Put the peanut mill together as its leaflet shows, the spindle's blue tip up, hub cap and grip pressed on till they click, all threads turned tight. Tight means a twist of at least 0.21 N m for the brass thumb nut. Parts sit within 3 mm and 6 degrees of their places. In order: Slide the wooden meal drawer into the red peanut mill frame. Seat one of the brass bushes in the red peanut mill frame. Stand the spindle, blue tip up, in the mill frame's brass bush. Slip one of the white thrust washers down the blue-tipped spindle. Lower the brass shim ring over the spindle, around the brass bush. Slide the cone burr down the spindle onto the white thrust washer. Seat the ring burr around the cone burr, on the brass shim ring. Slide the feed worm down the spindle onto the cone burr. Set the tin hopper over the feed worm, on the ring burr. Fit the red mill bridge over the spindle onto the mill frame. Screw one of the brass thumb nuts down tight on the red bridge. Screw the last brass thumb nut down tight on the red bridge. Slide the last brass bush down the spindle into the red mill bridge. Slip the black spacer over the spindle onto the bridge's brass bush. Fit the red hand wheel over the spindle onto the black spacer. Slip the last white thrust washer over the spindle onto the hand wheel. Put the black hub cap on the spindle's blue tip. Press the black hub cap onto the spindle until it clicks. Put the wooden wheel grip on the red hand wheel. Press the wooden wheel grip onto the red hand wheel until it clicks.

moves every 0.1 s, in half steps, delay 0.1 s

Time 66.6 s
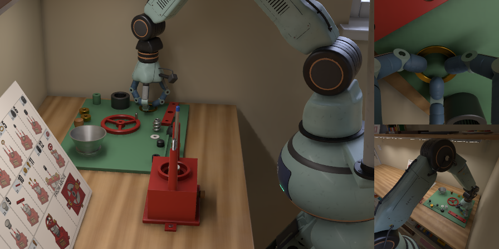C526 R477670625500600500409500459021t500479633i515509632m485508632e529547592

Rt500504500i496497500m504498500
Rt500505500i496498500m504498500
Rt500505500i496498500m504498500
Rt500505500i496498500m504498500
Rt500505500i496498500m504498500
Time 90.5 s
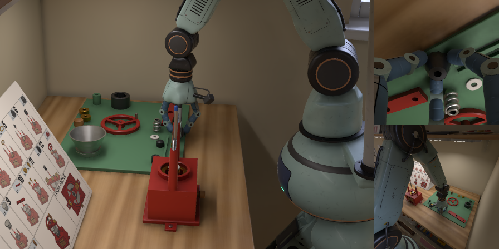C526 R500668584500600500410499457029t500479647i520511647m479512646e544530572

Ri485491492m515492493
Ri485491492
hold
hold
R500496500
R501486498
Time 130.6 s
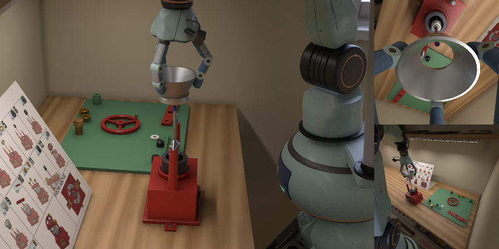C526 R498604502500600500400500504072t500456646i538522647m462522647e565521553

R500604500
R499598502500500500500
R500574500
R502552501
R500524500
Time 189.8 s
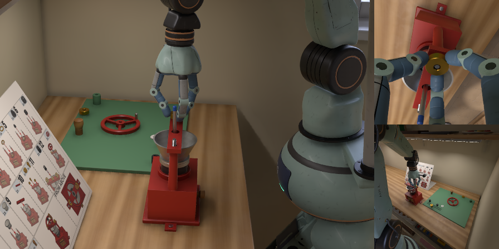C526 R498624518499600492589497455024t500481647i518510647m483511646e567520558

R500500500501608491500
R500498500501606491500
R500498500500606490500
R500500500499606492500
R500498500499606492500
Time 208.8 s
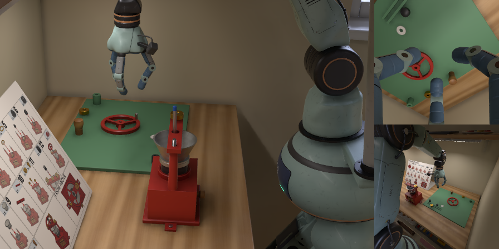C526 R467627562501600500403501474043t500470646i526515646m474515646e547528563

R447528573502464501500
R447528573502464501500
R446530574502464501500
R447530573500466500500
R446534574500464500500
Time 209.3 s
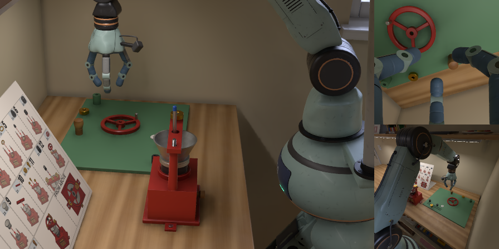C526 R450636585501600500420500440043t500470646i526515646m474515646e529541572

R447534573500464503500
R448536571500464503500
R448536571502466501500
R450540568502466501500
R456542560499468502500
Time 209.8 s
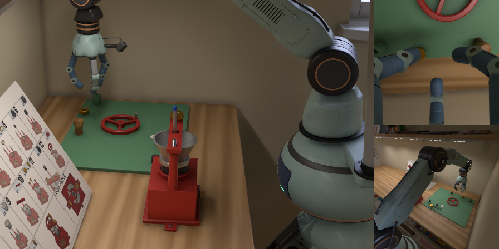C526 R437644603501600500441500419043t500470646i526515646m474515646e518554580

R469538542499476502500
R482528526502484501500
R492514511502492501500
hold
hold
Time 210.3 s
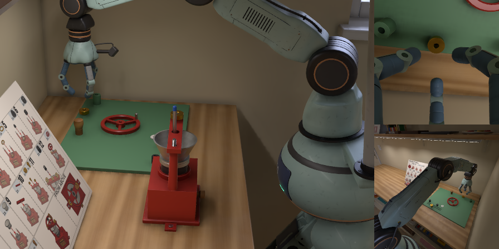C526 R431652611500600500456500410043t500470646i526515646m474515646e511568586

hold
R500522500
R500544500
R500558500
R500558500
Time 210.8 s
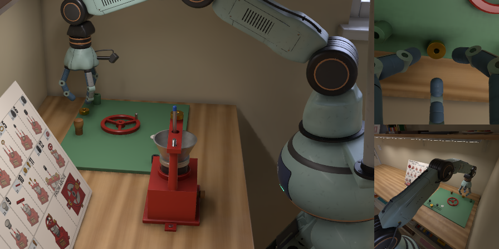C526 R431658611500600500456500410043t500470646i526515646m474515646e511569586

R500544500
R500532500
R500514500
hold
hold
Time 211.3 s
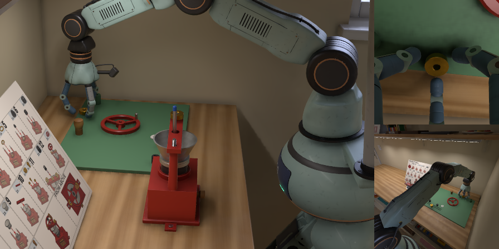C526 R431667611500600500456500410043t500470646i526515646m474515646e509574587

Rt500505500i496498500m503498500
hold
Rt500505500i496498500m504498500
Rt500505500i496498500m504498500
Rt500505500i496498500m504498500
Rt500505500i496498500m504498500
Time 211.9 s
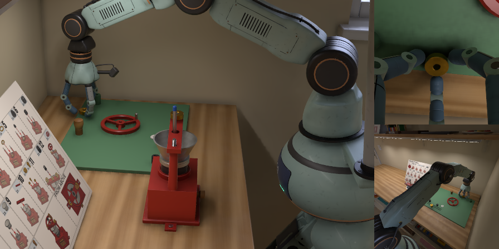C526 R431667611500600500456500410033t500476646i521513646m478513646e509574587

Rt500505500i496498500m504498500
Rt500499500i501500500m504498500
Rt500501500i499499500m500499500
Rt500505498i494495497m505497498
Rt500510496i488493495m509494495
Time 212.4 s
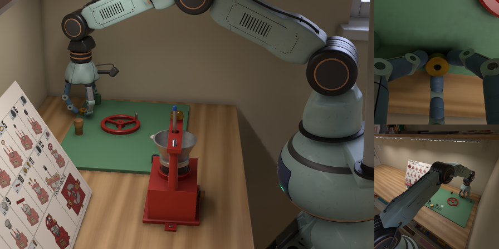C526 R431667611500600500456500410027t500479647i519512647m482511647e509574587

Ri490494495
R502498497500498500500m508495496
R505482482500490500500
R512466462500482500500
R520458440500474500500i492494496
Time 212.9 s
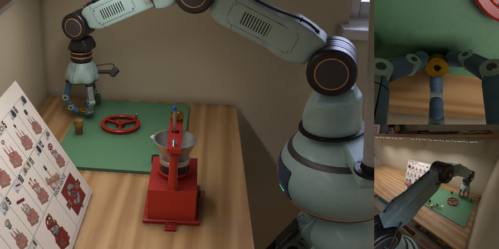C526 R432666610500600500458500409024t500481646i517511646m482510646e509572586

R526458428500468500500
R527460419500464500500i491493496m509496496
R528462417500462500500t500509496i490492495m511495495
R530464418498462499500t500510495i488492494m512494494
R530464418498464499500t500511495i487491493m512493494
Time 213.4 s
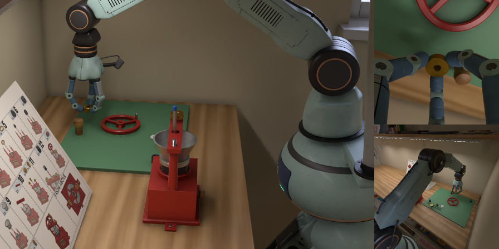C526 R439654588499600500491500400024t500481646i518511646m483510646e518553573

R530464418500464500500
R530464418500464500500
R530466418500464497500
R531464417500464497500
R532464415498464499500
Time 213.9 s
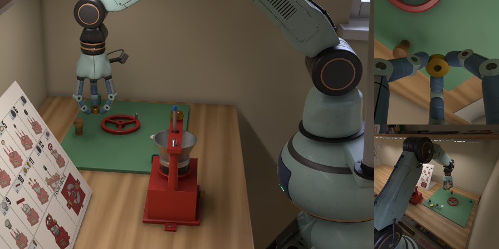C526 R448644565500600501526501403023t500481646i517511646m483510646e527543563

R533466418498464499500
R533466418498462499500
R533468418500464500500
R534468419500464500500
R536466420498464499500
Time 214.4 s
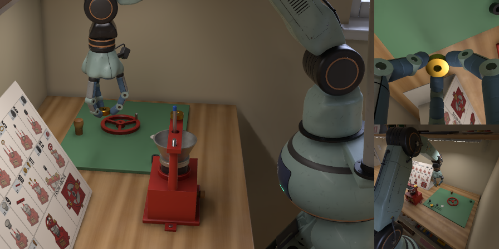C526 R457635542499600501557501418023t500481646i517511646m483510646e536536555

R536466420498464499500
R537468419498464499500
R536468420498464499500
R539468420498462499500
R540468421500464500500
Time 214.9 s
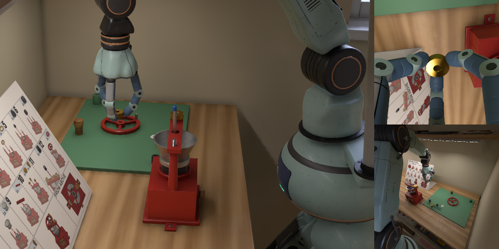C526 R466627522500600500580500439023t500481646i517511646m483510646e542532550

R543468420500464500500
R544470423498464499500
R548470424498464499500
R551472426498464499500
R555474431498464499500
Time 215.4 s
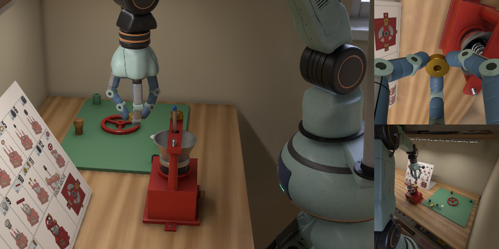C526 R478618501499600500596501470023t500481646i517511646m483510646e548529545

R560478442500464500500
R564484454500468500500
R556490476500474497500
R541498497500482497500
R520500502
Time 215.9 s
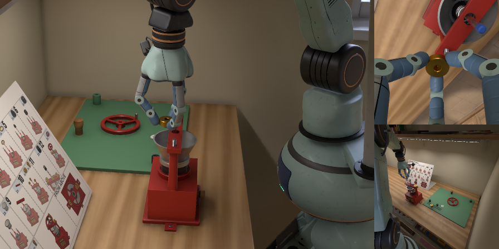C526 R494613487500600500600500501023t500481646i517511646m483510646e556526543

hold
R500500500
hold
R499502502
R499518502
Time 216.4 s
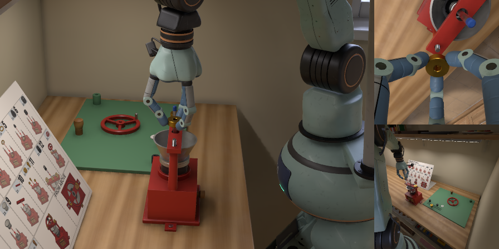C526 R497614487500600500600500505023t500481646i517511646m483510646e557525544

R499534502
R499534502
R499524502
R502518501
R502512501
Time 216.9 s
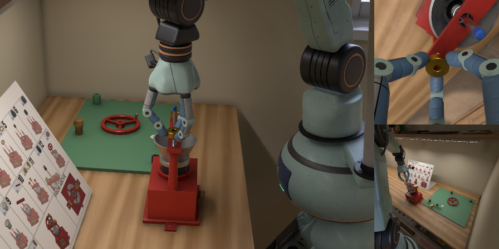C526 R497621487500600500600500505023t500481646i517511646m483510646e555527542

R500506500
hold
hold
hold
R500504500501500498500
R500508500503500500500
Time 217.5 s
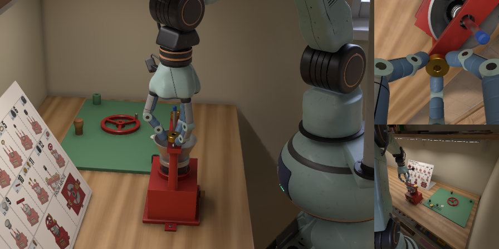C526 R497622487500600500600500505023t500481646i517511646m483510646e555527542

R500504497510502500500
R501500498516510501500t500508497i489492495m511494495
R500500500512546504500t500509496i488492493m512494494
R500498500504586508500t500510496i487492493m512493494
R499498502502604511500t500507497i490494495m507495496
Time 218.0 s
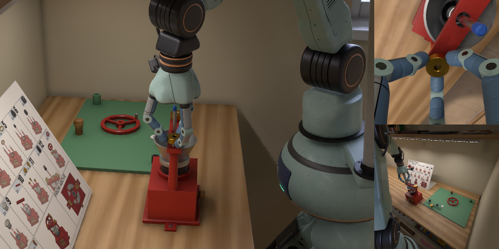C526 R497623487501600508599500489024t500481646i518510646m483511646e554528539

R499498502500606510500t500508497i488494494m508494496
R500498500500604510500t500509496i487493493m510493495
R500498500500608510500t500510496i486492493m511492495
R500498500501606508500
R500498500501608508500
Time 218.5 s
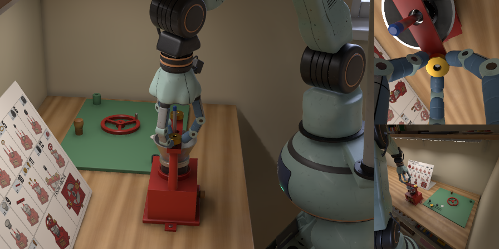C526 R497623487500600509535508407024t500481647i518510646m483510645e554528539

R500500500500606510500t500511495
R500498500500606510500
R500498500500606510500
R498500499502606511500
R498498499502608511500
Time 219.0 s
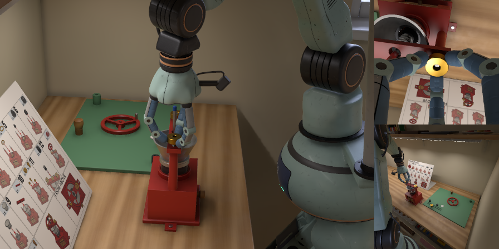C526 R497623487500600508448507415023t500480647i518510646m483510646e554528539

R498498499500608510500
R497498500500606510500
R499498502500606510500
R499498502500606510500i487494494
R497498500500606510500
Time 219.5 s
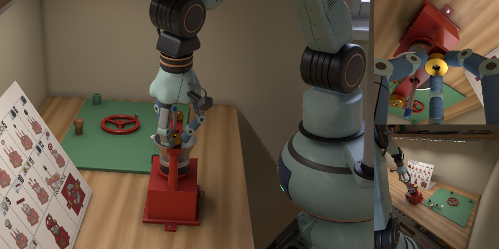C526 R497623487500600509400500509023t500480647i517510646m483510646e554528539

R497498500500606510500
R497498500502606511500
R497498500502608511500
R497498500500606510500
R499498502500608510500
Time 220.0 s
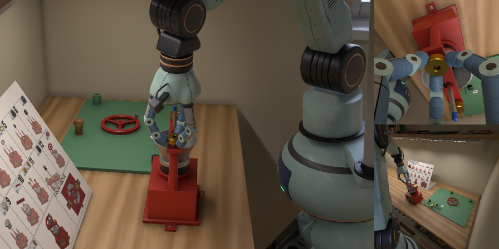C526 R497623487500600509446493584023t500481646i517510646m482510647e554528539

R499498502502608511500i488493494m513493493
R499498502502606511500
R499498502501600508500
R499498502501562506500
R499498502500522503500
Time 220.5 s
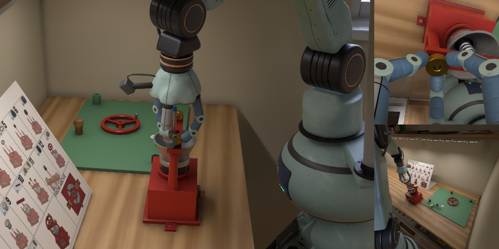C526 R497623487501600508546492588023t500481646i517511646m483510646e554528539

hold
hold
R499498502508496499500t500508497i491494495m509494495
R497496500514488498500t500503499i497498499m503498499
R500496500509450494500t500499500i501501500m499501500
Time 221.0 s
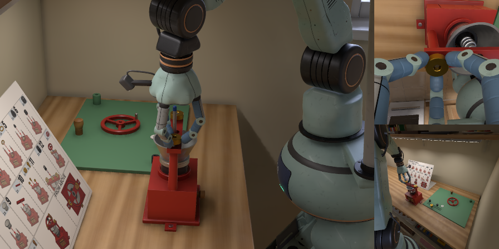C526 R497623487501599512549490587024t500481646i517511646m482510646e553529537

R499496502504412488500t500497500i503502500m498502500
R500498503501394484500t500495500i505502500m497503500
R502502501500392483500t500493499i506502500m496504499
R501502498498390482500t500494500i504501500m497502500
R500500500500392483500t500497500
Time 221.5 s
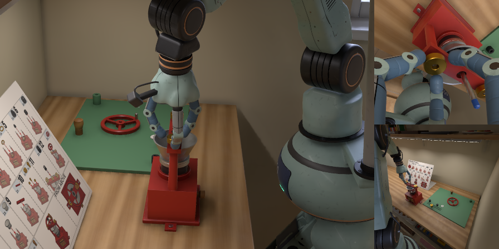C526 R497623487500599515475486596034t500475646i521513647m478513647e553529537

R500500500499392484500
R500500500497390483500
R500500500500390483500
R500500500500390483500
R500500500500392483500
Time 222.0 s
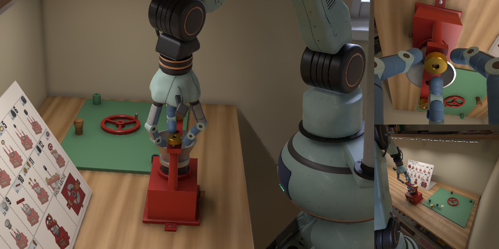C526 R497623487500599515404496527039t500472646i523514647m476514647e553529537

R500500500500390483500
R500500500500390483500
R500500500498390482500
R500500500498392482500
R500500500499390484500
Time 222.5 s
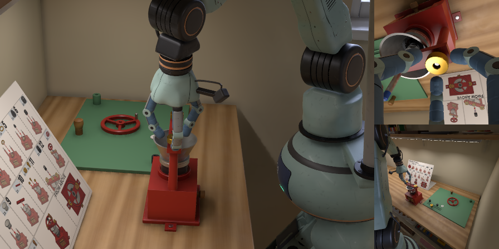C526 R497623487501599515428511432039t500472646i523514647m476514647e553530537

R500500500499392484500
R500500500500390483500
R500500500500392483500
R500500500500390483500
R500500500499392484500
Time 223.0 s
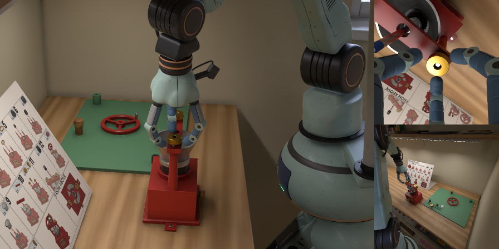C526 R497623487501599515523514404039t500472646i523514647m476514647e553530537

R500500500499392484500
R500500500500390483500
R500500500500390483500
R500500500499392484500
R500500500499392484500
